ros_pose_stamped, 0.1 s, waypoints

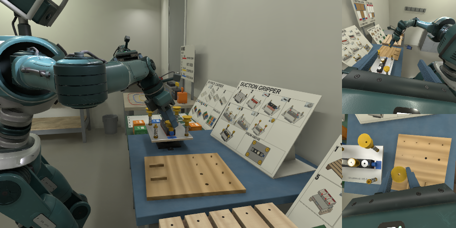R 446 -298 159, 47 0 -88, 2 -100 0, 37. L 434 125 350, -15 -96 -22, -97 18 -14, 110. Base. Camera 106 -963 386, 44 86 -26, 89 -45 1
right_pose: {position: {x: 0.4463, y: -0.2982, z: 0.1587}, orientation: {x: -0.970, y: -0.010, z: -0.243, w: 0.000}}
right_gripper: {position: 0.0372}
left_pose: {position: {x: 0.4340, y: 0.1255, z: 0.3504}, orientation: {x: 0.462, y: -0.628, z: 0.441, w: 0.445}}
left_gripper: {position: 0.1100}
base: {forward: 0.0000, left: 0.0000, turn_left: 0.000}

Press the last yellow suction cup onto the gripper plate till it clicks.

right_pose: {position: {x: 0.4198, y: -0.2399, z: 0.1687}, orientation: {x: -0.969, y: -0.069, z: -0.238, w: 0.017}}
right_gripper: {position: 0.0313}
left_pose: {position: {x: 0.4349, y: 0.1256, z: 0.3507}, orientation: {x: 0.462, y: -0.628, z: 0.441, w: 0.445}}
base: {forward: 0.0004, left: 0.0000, turn_left: 0.000}
